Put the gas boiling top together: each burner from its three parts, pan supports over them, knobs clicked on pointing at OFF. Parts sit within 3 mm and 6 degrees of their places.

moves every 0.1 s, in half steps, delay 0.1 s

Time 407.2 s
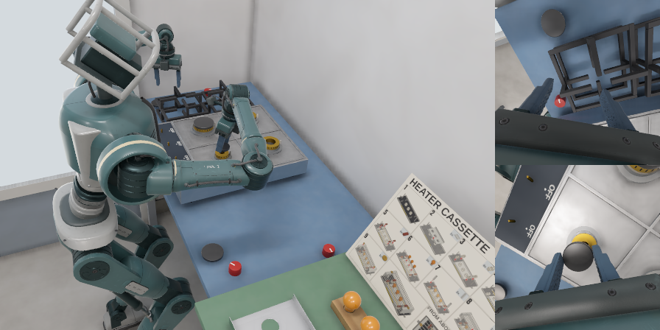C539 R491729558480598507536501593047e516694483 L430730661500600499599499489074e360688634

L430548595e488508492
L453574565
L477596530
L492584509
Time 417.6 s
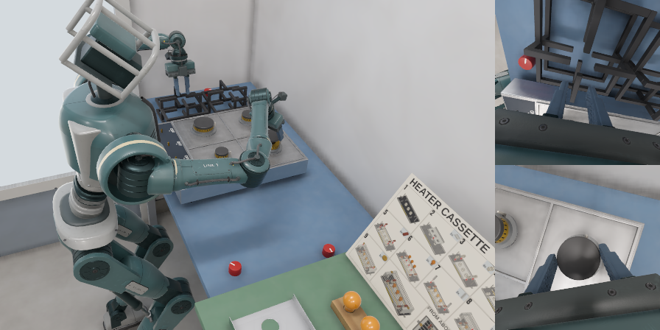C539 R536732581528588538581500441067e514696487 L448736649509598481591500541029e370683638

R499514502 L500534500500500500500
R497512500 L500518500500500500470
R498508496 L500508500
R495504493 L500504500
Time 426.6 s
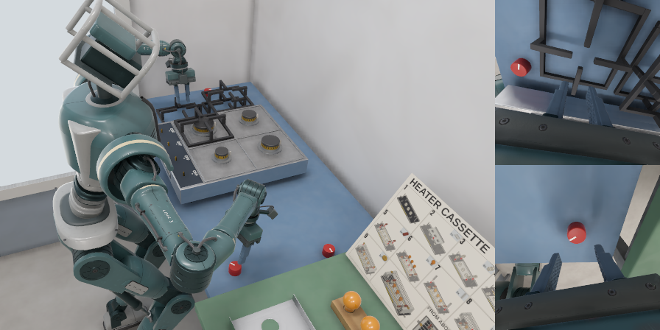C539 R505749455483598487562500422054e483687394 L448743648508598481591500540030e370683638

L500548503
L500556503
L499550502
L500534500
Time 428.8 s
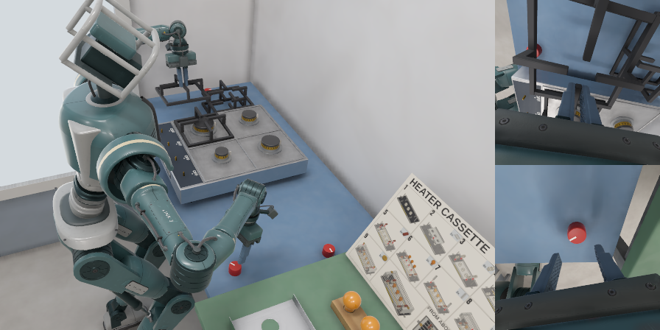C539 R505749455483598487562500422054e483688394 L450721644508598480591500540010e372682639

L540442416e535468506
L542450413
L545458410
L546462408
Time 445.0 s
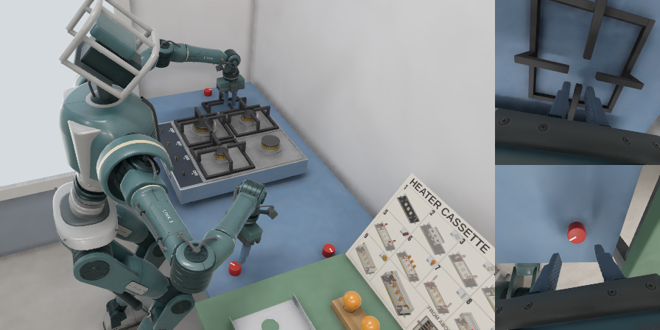C539 R505749455483598487562500422054e483688394 L496757667500600500592500540019e430684634

hold
L500500500
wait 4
L500502500
hold
hold
L500488500
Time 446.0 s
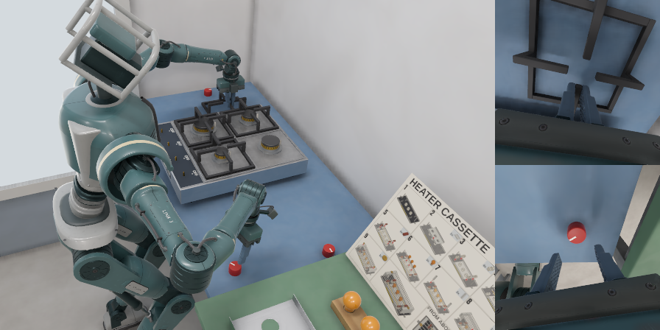C539 R505749455483598487562500422054e483688394 L496757667500600500592500540010e430684634

L500468500
L503434500
L503402500
L501388498
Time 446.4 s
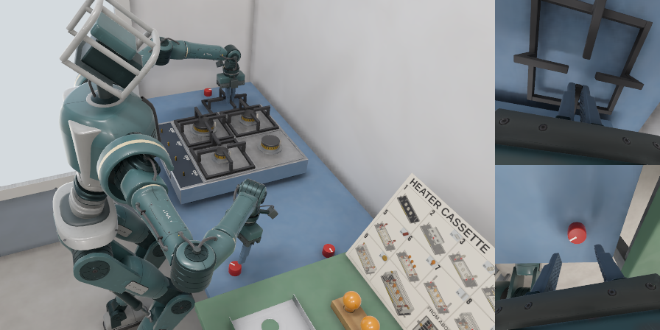C539 R505749455483598487562500422054e483688394 L496750667500600499592501540009e429682635

L500382497e494444498
L506386487e498446493
L510392472e502450491
L518408450e499456489
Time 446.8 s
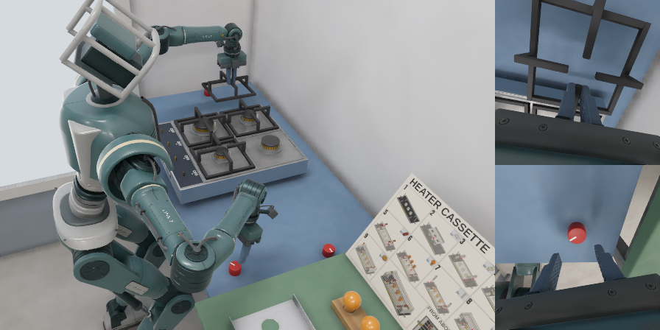C539 R505749455483598487562500422054e483688394 L497727665500600500592501540010e428671634

L524418431e502460488
L529428420500504500500e507464485
L530436415500510500500e510466482
L531446411500526500500e517470480
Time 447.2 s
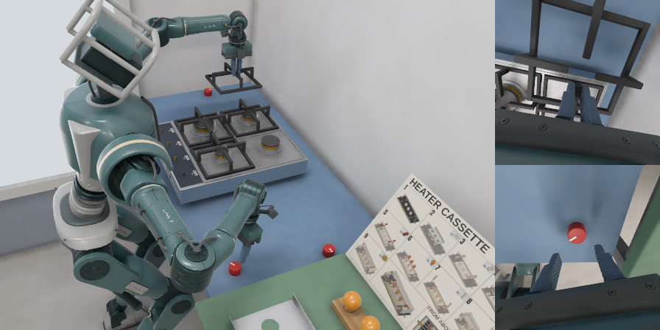C539 R505749455483598487562500422054e483688394 L502711651500600499592500539010e428663632

L533450408501542498500e521472478
L535454406503550500500e526476475
L533458405503550500500e532478472
L534464403502548501500e536482467
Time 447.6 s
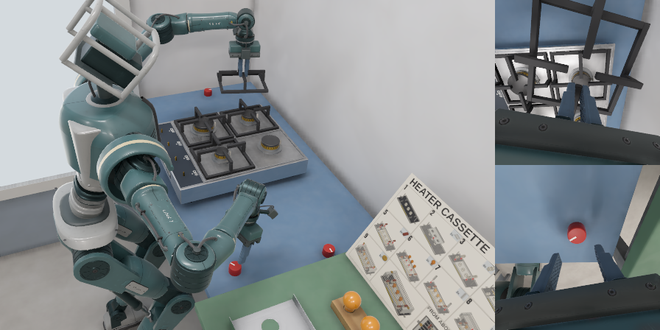C539 R505749455483598487562500422054e483688394 L509702631500600500600500509010e433658628

L534468403500550500500e537484466
L536474402501550498500e539484463
L536480402501550498500e539486460
L534486401503550500500e543490455
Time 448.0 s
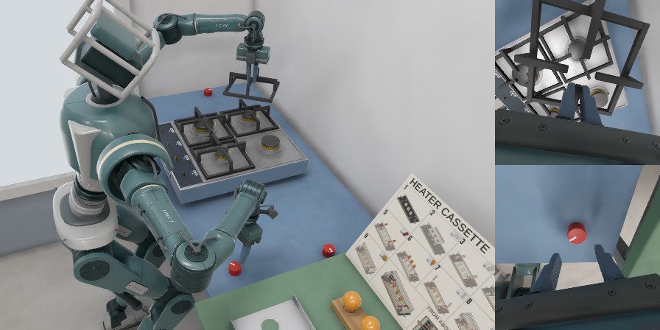C539 R505749455483598487562500422054e483688394 L516697611500600499596500472010e441655621

L534494401503550500500e544496454
L536504402501548498500e544502451
L536516405501548498500e544506451
L531538414501550498500e540516458
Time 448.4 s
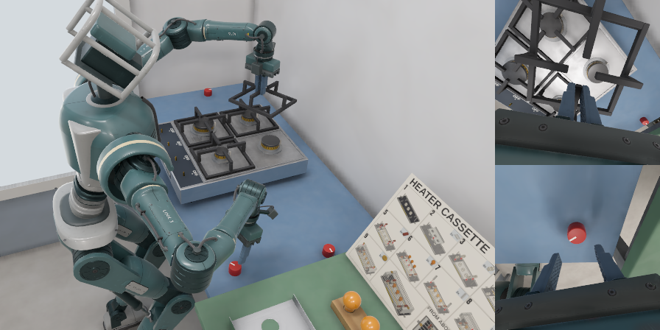C539 R505750455483598487562500422054e483688394 L524698589500600499580500439010e450654611

L525556427501550498500e534526469
L516574453500546500500e526538485
L508580478501542498500e514538502
L501566496501532498500e506530508
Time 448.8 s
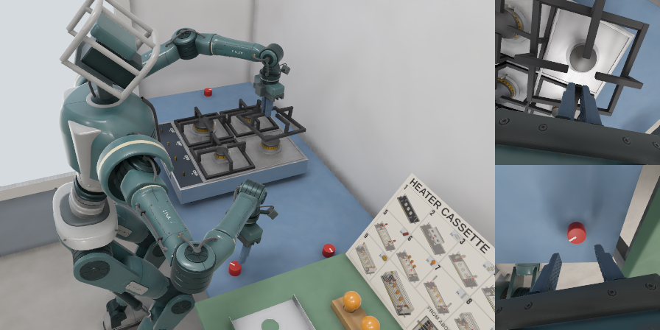C539 R505750455483598487562501422054e483688394 L528712576499600499553500415010e458660605

L499540502501522498500e502518507
L499512502501510498500e499506504
L500498500e499498502
Le500496500
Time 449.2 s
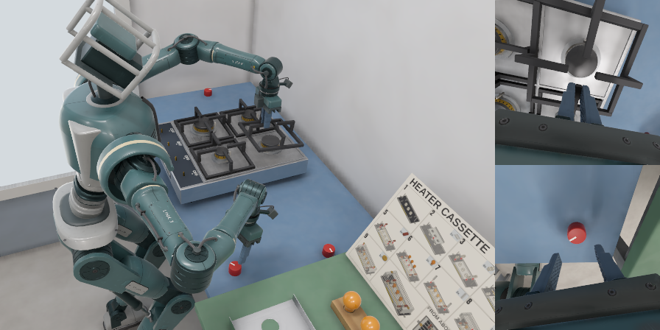C539 R505749455483598487562500422054e483688394 L528721576499600500540500408010e459665606

hold
R500506500 L500496500
R503530500500492500500 L501504498501500496500
R503556500498486499500 L505516497
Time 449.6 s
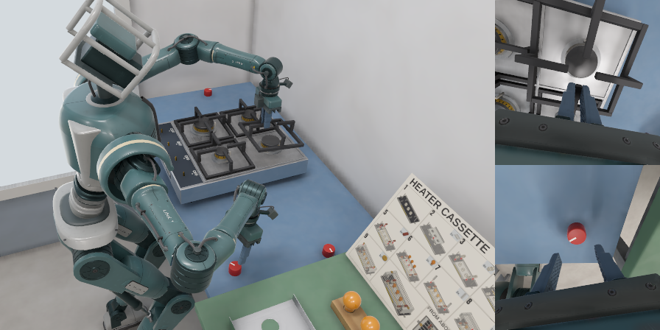C539 R505751455483598487563500422054e483688394 L529721576499600500540500409010e459665606

R503566500498488499500 L504526498500500497500
R503560500501494498500 L501530498497500497500
R500540500 L500524500
R498522499500498500472 L500516500498500499500
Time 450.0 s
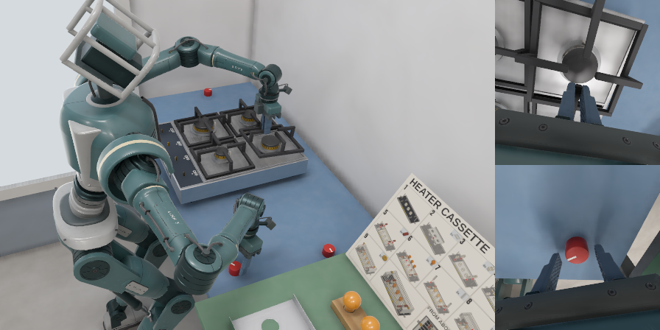C539 R506763455485598486568500427054e485691396 L529728575501600498541498409010e459668607

R500510500500500500500 L498510499
R500504500 L498508499
L499504504
L501502508502500494500
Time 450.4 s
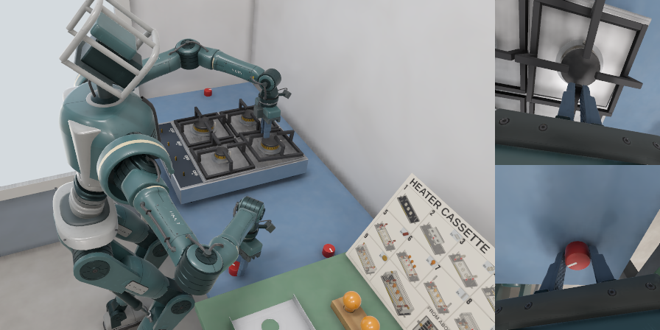C539 R506765455485598486568500427037e486692397 L529732575501600498540498409010e459670607

L499508507506500490500
L497512500510500488500
L497510497509498489500
L497506497506498492500
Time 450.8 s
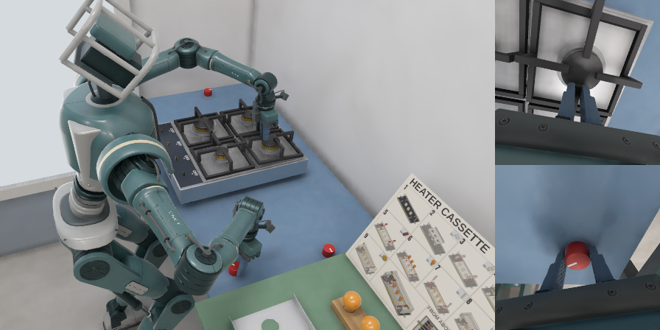C539 R506765455485598486568500427036e486692397 L529735576507600502540499408010e458671609

L497504497502500494500
L497502497503500497500
hold
hold
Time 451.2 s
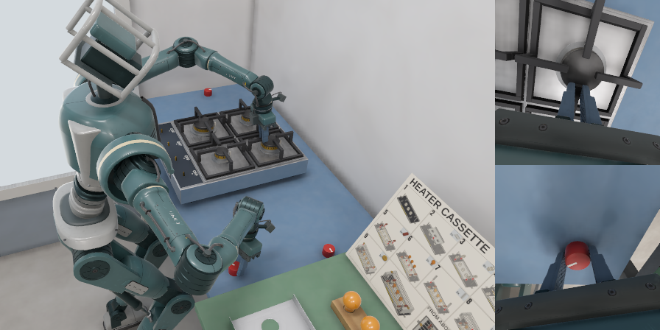C539 R506765455485598486568500427036e486692397 L528736576511599505540500409010e457670610

R500488500500494500500 L498502499500500503515
R502476501500486500500
R504464511500468500500 L498500499
R506458521500452500500
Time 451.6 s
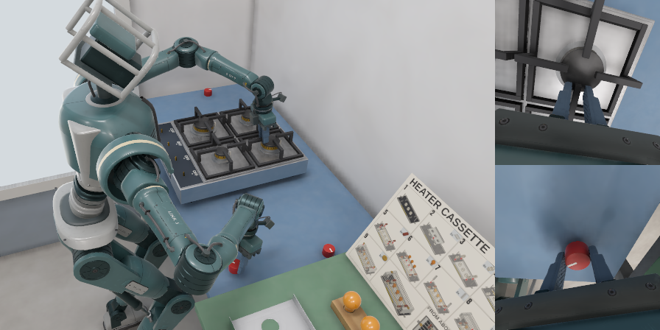C539 R506762456486598485573500432036e485692396 L528736575510599505540500409024e457670610

R508458533500440500500e529508522 L500496500
R509462542500436500500e538506529 L500492500
R507466548500436500500e542512538 L500482500
R504470551500436500500 L498472506500498500529
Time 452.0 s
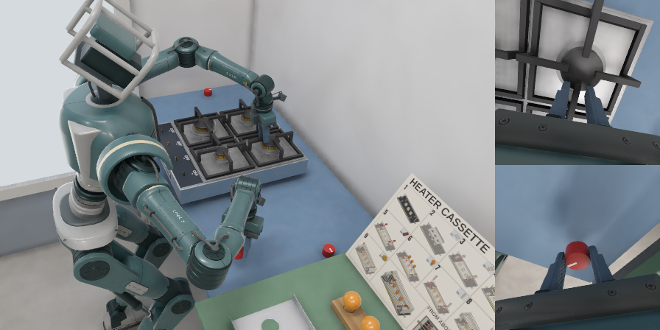C539 R508754463494598480595500470036e491693401 L528735575509599505540501409025e457670610

R503476552500436500500 L487460528500492497500
R502478554500436500500 L475458555501488496500e461468537
R498478556500436500500 L465466575502486494500
R495480556500436500500 L462478586502484494500
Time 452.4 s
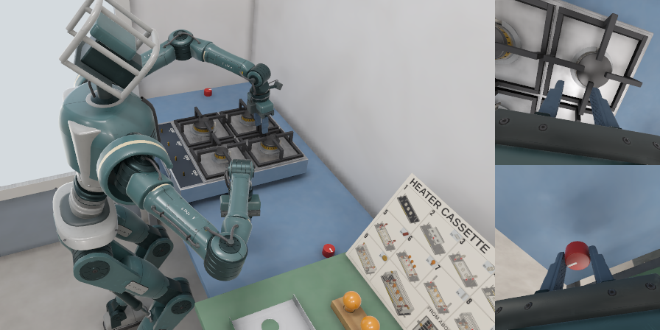C539 R508748474504598479599500517036e499696409 L525727583512599506546500411047e453666614

R492482556502436501500 L459490591504482495500
R491484558502436501500e532498548 L458496593503482497500
R486484557500436500500e534484550 L458498593503484497500
R485486555500436500500e530484551 L458500593504484495500
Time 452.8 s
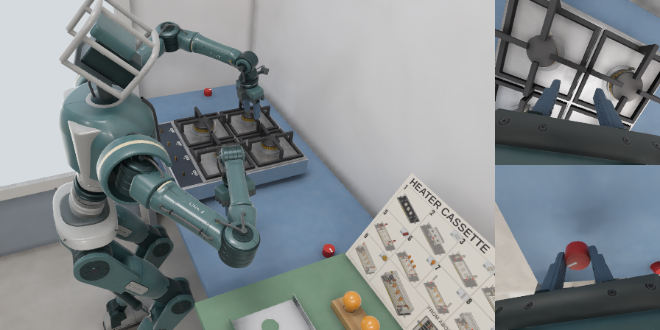C539 R507745486513598483580500560036e507698419 L517724603514598510557500418054e440664625

R482486555500438500500e527492549 L460504594504482495500
R479488556502438501500e524486549 L460504594504482495500
R476486556502436501500e524474546 L458506593504484495500
R473486553502436501500e520474548 L458508593504484495500
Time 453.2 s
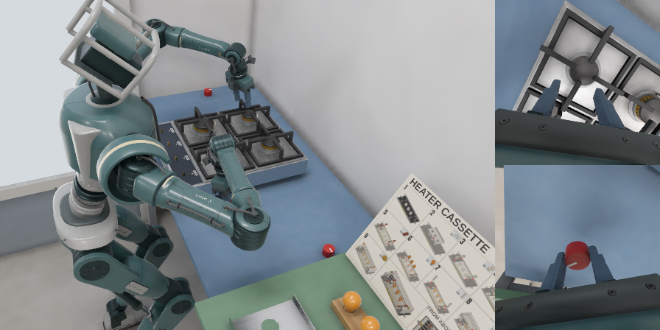C539 R503742498519598490545500589036e513695430 L508725623517598514567500425054e427665633

R470488551500436500500e518490544 L458510593505482497500
R469490549500436500500e515498544 L458510593505482497500
R466488550502436501500e512498544 L458512593505484497500
R464488548502436501500e511492543 L458514593505484497500
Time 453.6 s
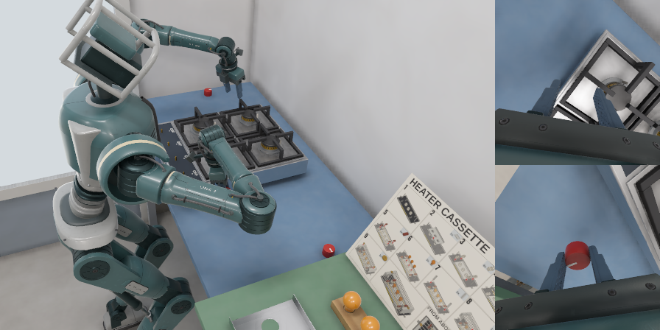C539 R496739508521598500499500600036e517691440 L499727642517597520575500434054e415667638

R463488547500436500500 L460514594505482497500
R461490546500436500500 L458516593505482497500
R457490545502436501500 L458518593505484497500
R455490544502436501500 L459518591505484497500
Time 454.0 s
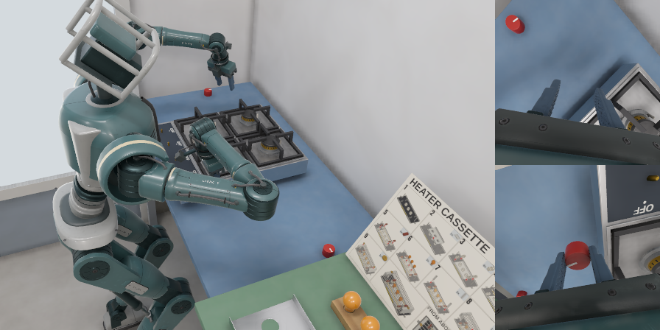C539 R488737519519598509453500588036e519690450 L491730662517595525583500444054e407671641

R454490539500436500500 L459520591505482497500
R452490538500436500500 L459522591505482497500e485508503
R451490537502436501500 L457524592505482497500
R449492536502436501500 L459524591505484497500
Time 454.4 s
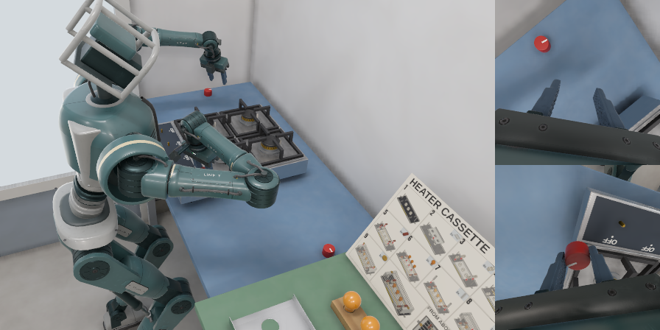C539 R478735527512598517418500557036e520689460 L482735682516594531589500455054e402674642

R449492533502436501500 L459532589507484498500
R447494531500436500500 L461536587507484498500
R448498527501438498500 L463542581507484498500
R451504524502444501500 L469546571507484498500
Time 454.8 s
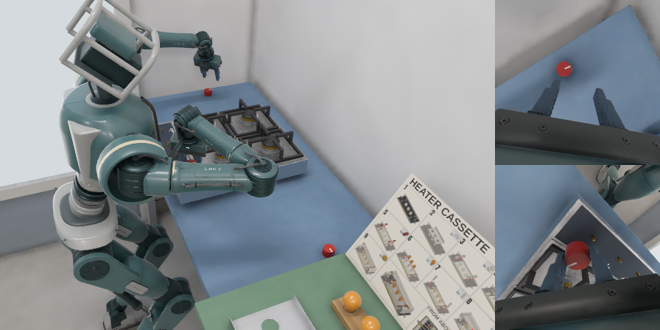C539 R467734534503598520401500514036e519688469 L474742701513592536594500466054e402677642

R466510516502456501500 L480542546504488498500
R481512507500472500500 L492532522503492500500
R493508502500486500500 L496516507
hold
